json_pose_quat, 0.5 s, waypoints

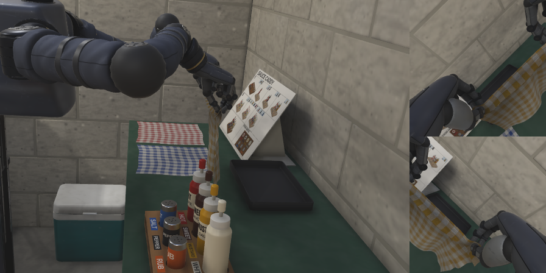R 514 -113 292, 16 4 -99, 96 23 17, 0, tips 16 44 122, 23 56 125, 6 56 124, -10 43 56, -22 42 51. L 512 88 289, 16 -4 -99, -96 21 -16, 0, tips 17 -45 122, 21 -59 125, 4 -58 125, -13 -54 121, -28 -56 109. Base. Camera 300 -1231 605, 15 93 -33, 99 -13 9
{"right": {"position": [0.514, -0.113, 0.292], "rotation": [0.050, 0.619, 0.781, 0.067], "gripper": 0.000, "thumb": [0.016, 0.044, 0.122], "index": [0.023, 0.056, 0.125], "middle": [0.006, 0.056, 0.124], "ring": [-0.010, 0.043, 0.056], "little": [-0.022, 0.042, 0.051]}, "left": {"position": [0.512, 0.088, 0.289], "rotation": [0.049, -0.623, 0.778, -0.065], "gripper": 0.000, "thumb": [0.017, -0.045, 0.122], "index": [0.021, -0.059, 0.125], "middle": [0.004, -0.058, 0.125], "ring": [-0.013, -0.054, 0.121], "little": [-0.028, -0.056, 0.109]}, "base": [0.000, 0.000, 0.000]}

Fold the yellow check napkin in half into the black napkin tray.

{"right": {"position": [0.520, -0.112, 0.302], "rotation": [0.055, 0.618, 0.781, 0.069], "thumb": [0.017, 0.056, 0.117], "index": [0.022, 0.049, 0.122], "middle": [0.006, 0.050, 0.121]}, "left": {"position": [0.518, 0.092, 0.302], "rotation": [0.052, -0.624, 0.777, -0.068], "thumb": [0.017, -0.059, 0.115], "index": [0.020, -0.049, 0.121], "middle": [0.004, -0.053, 0.123]}}
